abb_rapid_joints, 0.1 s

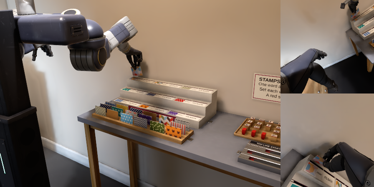R joints -10 98 -124 34 79 -58 61, 733 -13 202, 11 -17 -98, 98 -13 14, 0, tips 15 39 125, 24 53 126, 6 53 125, -10 41 61, -21 40 55. L joints -24 109 70 121 -80 -102 -96, 372 351 320, 0 0 -100, -100 0 0, 96, tips 15 12 123, 21 -106 124, 4 -106 125, -13 -107 122, -28 -104 102. Torso joints 573. Base. Camera -626 -808 589, 82 47 -33, 48 -88 -5
T_ROB_R: MoveAbsJ [-10.2,97.7,-124.0,34.1,78.6,-57.5,61.2], vmax, fine, tool0;
T_ROB_R: g_MoveTo 0.0;
T_ROB_R: Set_thumb [15.3,38.8,124.5];
T_ROB_R: Set_index [24.0,53.3,125.8];
T_ROB_R: Set_middle [6.2,53.1,125.3];
T_ROB_R: Set_ring [-9.9,41.0,60.6];
T_ROB_R: Set_little [-21.2,40.4,54.6];
T_ROB_L: MoveAbsJ [-24.2,109.0,70.1,121.1,-79.6,-102.0,-95.7], vmax, fine, tool0;
T_ROB_L: g_MoveTo 96.0;
T_ROB_L: Set_thumb [15.1,12.0,123.1];
T_ROB_L: Set_index [21.1,-105.7,124.2];
T_ROB_L: Set_middle [4.0,-106.2,125.3];
T_ROB_L: Set_ring [-12.5,-106.9,121.5];
T_ROB_L: Set_little [-28.1,-104.4,102.2];
Set_torso [572.9];
Set_base [0.0,0.0,0.0];

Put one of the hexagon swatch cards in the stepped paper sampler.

T_ROB_R: MoveAbsJ [-9.9,97.7,-124.0,34.6,78.5,-57.5,61.5], vmax, fine, tool0;
T_ROB_R: g_MoveTo 0.3;
T_ROB_R: Set_thumb [15.2,42.6,123.1];
T_ROB_R: Set_index [24.1,51.0,125.6];
T_ROB_R: Set_middle [6.1,51.0,124.3];
T_ROB_R: Set_ring [-10.1,40.8,60.7];
T_ROB_R: Set_little [-20.7,40.4,54.5];
Set_base [-0.2,0.3,0.0];
